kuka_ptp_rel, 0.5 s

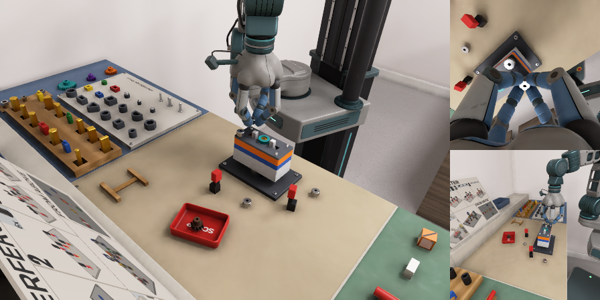R joints -3 -58 -6 114 0 71 -145, 364 267 126, 0 0 -100, -89 -45 0, 13, tips 0 -16 157, 16 0 157, 0 16 158, -16 0 157. Torso joints 519. Base. Camera 740 841 537, -38 -71 -60, -89 45 3

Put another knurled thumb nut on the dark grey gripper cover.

PTP_REL {A1 0.08, A2 -0.12, A3 0.24, A4 0.62, A5 0.01, A6 -0.86, A7 0.03}
GRIP(0.2)
SET_thumb({thumb_x 0.0, thumb_y -0.9, thumb_z 0.7})
SET_index({index_x 0.0, index_y -1.0, index_z -1.0})
SET_middle({middle_x -1.0, middle_y -1.1, middle_z -1.1})
SET_ring({ring_x 0.3, ring_y -1.0, ring_z -0.9})
